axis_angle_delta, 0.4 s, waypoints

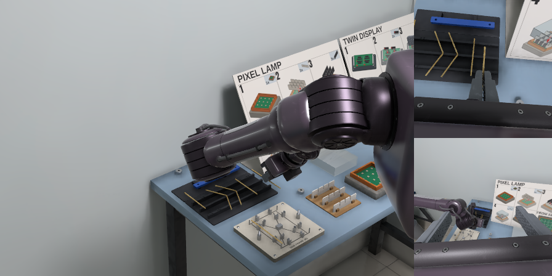R 429 -10 463, 49 79 -37, 85 -53 -2, 110. L 534 257 67, 50 35 -80, 58 -81 0, 2. Base. Camera -803 468 991, 86 -3 -51, -4 -100 0

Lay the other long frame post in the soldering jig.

right position: 0.0 0.0 0.0; rotation: -0.45 -0.26 -0.86 0.1
left position: -8.7 -3.7 0.1; rotation: 0.63 0.56 0.54 0.3; gripper: 0.0
base: 0.0 0.0 0.0
